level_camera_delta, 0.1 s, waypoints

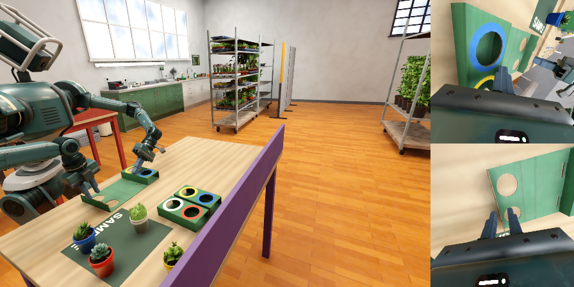R -484 437 659, 8 98 16, 44 -18 88, 23. L -393 449 845, -34 64 -69, -29 -77 -57, 0. Base. Camera 501, -2 36 93, 100 4 0

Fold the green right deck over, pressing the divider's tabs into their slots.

R495500485505500498487 L498506498501500500500 B500500500
